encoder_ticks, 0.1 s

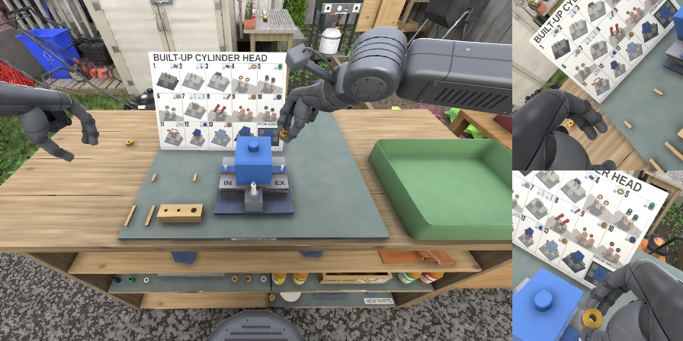R joints 117 43 -102 112 81 -56 76, 462 -70 204, -4 34 -94, 99 12 0, 18, tips 15 28 124, 24 61 125, 6 62 125, -10 43 56, -22 42 51. L joints 137 82 -107 121 94 -77 25, 368 330 243, 0 0 -100, -97 26 0, 32, tips 15 -23 124, 24 -70 126, 6 -71 126, -10 -40 66, -22 -39 60. Torso joints 274. Base. Head 0 45. Camera 69 -2 496, 68 0 -73, 0 -100 0
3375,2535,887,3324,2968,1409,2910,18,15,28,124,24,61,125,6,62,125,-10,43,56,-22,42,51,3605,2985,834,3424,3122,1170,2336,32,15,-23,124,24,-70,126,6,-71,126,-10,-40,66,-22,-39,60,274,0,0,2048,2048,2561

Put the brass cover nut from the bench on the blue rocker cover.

3332,2543,861,3347,2890,1438,2954,4,17,39,121,23,55,123,6,59,124,-10,44,56,-21,42,51,3606,2984,835,3423,3123,1168,2336,32,15,-23,124,24,-70,126,6,-71,126,-10,-40,66,-21,-39,60,273,0,0,2048,2049,2561
